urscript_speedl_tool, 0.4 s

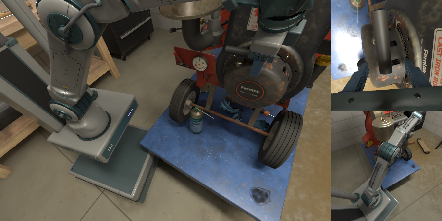R 205 257 336, 19 93 32, 52 -37 77, 66. Base. Camera 775, -12 78 61, 99 15 0

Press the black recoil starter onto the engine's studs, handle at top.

speedl(in_tool([-0.003, -0.004, -0.003, -0.42, -0.01, -0.02]), a=5)
rq_move(101)
set_base([0.000, 0.000, 0.002])
